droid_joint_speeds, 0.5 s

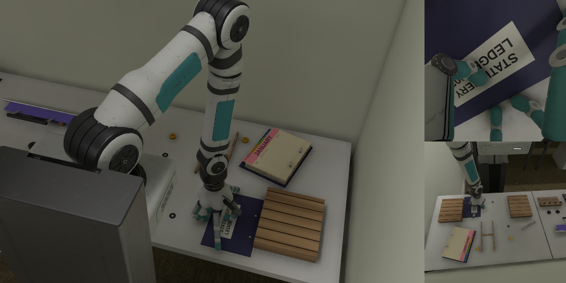R joints 27 61 126 -157 10 41, 338 -163 1, 0 -8 -100, 1 100 -8, 45, tips 0 -30 133, 111 -36 131, 17 26 132, -17 26 132, -113 -37 129. Torso joints 836. Base. Camera -487 -351 1135, 70 18 -69, 27 -96 2

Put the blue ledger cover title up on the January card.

[-0.07, -0.18, 0.13, 0.60, 0.04, -0.42, 0.79, 0.000, 0.000, 0.000, 0.000, 0.000, 0.000, 0.002, -0.006, -0.002, -0.001, -0.004, 0.000, 0.000, 0.000, 0.000, 0.000, 0.000, 0.000, 0.000]
